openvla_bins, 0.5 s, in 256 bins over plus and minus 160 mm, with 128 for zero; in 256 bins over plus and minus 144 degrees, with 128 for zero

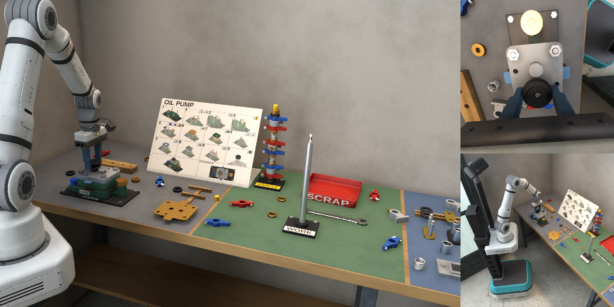R -468 32 1425, -4 93 35, -34 32 -88, 47. Base. Camera 1459, 3 -94 -35

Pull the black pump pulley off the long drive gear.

129 108 120 128 128 128 87 128 128 128
